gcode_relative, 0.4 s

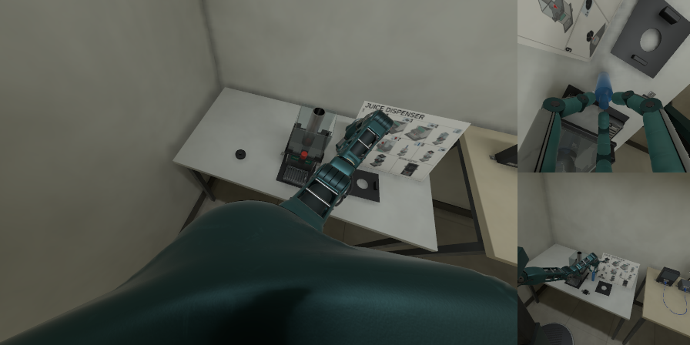R 486 -462 160, 0 0 -100, -90 43 0, 30, tips 0 -23 153, 20 11 152, -20 11 153. Base. Camera 94 -10 792, 47 -7 -88, -15 -99 0

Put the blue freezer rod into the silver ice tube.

G91 G1 X0.0 Y-0.1 Z-1.9 A0.0 B0.0 C0.0 S14.9
M100 (thumb) 0.0 7.0 0.0
M100 (index) -5.1 -2.9 0.0
M100 (middle) 6.6 -3.6 0.1
